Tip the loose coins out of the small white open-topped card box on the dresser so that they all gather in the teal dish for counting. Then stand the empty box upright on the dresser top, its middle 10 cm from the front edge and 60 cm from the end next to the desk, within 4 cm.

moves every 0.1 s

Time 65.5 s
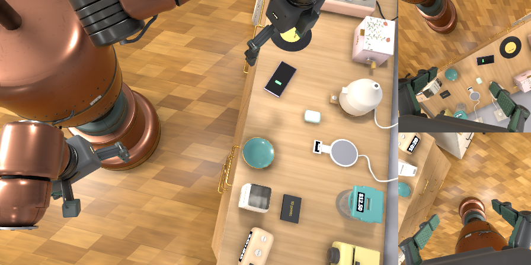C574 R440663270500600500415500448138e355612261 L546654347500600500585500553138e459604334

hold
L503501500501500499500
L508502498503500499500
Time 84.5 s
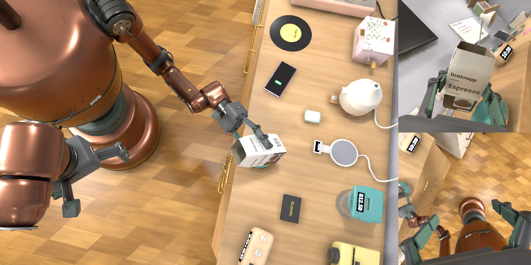C574 R440663270500600500415500448138e355612261 L549724298553484417463584461076e456773409

L522498539498504521500e526485539
L521498537499504520500e527482540
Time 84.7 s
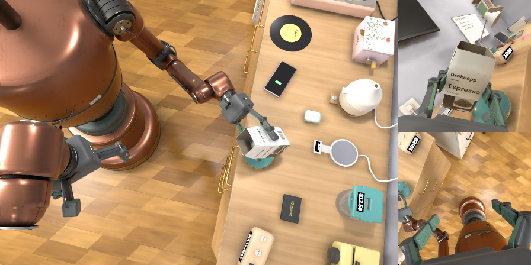C574 R440663271500600500415500448138e355612261 L553724305553491416451578461076e460771415

L520499536499504520500e527480541
L520500534499503521500e524479537
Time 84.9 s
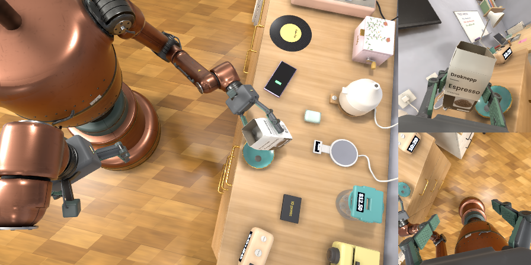C574 R440663270500600500415500448138e355612261 L557724312551497414441571462076e465767422

L519501532498503521500
L518502530498503521500
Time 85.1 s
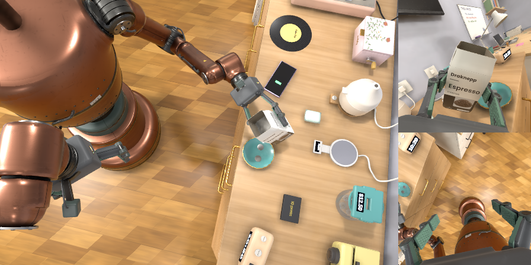C574 R440663270500600500415500448138e355612261 L560724318550502413431562462076e469763429

L516503529498503521500
L515504527499503521500
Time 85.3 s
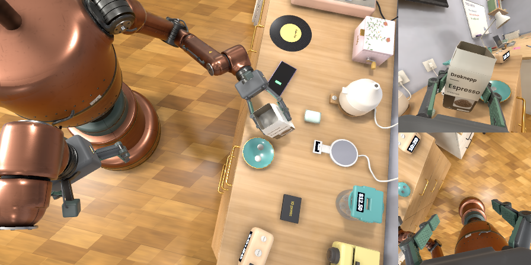C574 R440663270500600500415500448138e355612261 L563725323547508412423552463076e472759435

L514505525499504521500
L513505522499504521500
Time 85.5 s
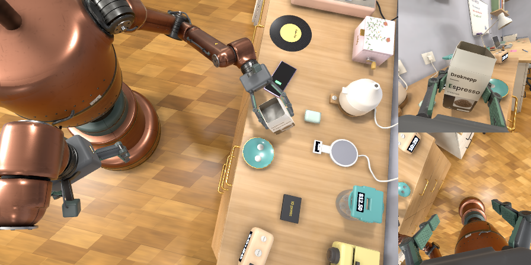C574 R440663270500600500415500448138e355612261 L566726327544513411416541465076e476755440

L511505520499504521500
L509506518499503521500
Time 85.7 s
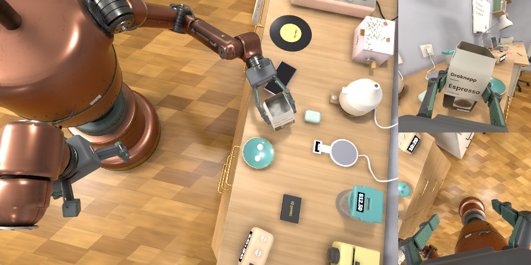C574 R440663270500600500415500448138e355612261 L568727331539518410410529467076e479750444

L508507516498503521500
L508509514498503520500
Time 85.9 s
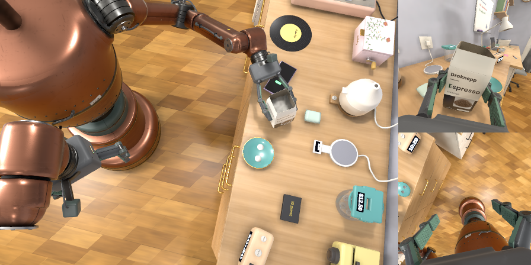C574 R440663270500600500415500448138e355612261 L569728334535522409407517468076e481747446

L507511513499503518500e511485508
L506516512500502512500e505491506
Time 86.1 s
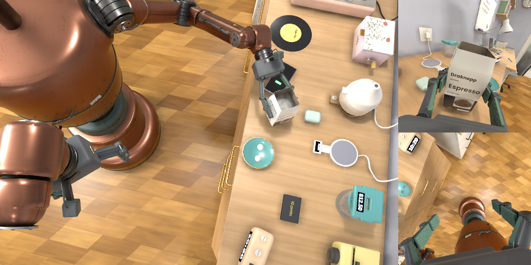C574 R440663270500600500415500448138e355612261 L571730336530525408405505470076e483744447

L505519510500501506500e499498503
L503518506e496503500
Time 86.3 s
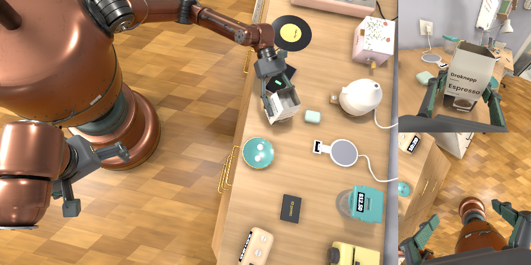C574 R440663270500600500415500448138e355612261 L572733338528526408404500471076e483743448

L501512502
hold
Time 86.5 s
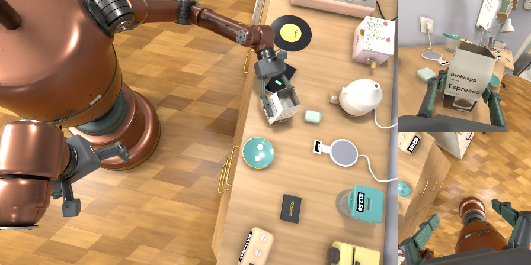C574 R440663270500600500415500448138e355612261 L572736339528526408404500471076e482744448

hold
hold
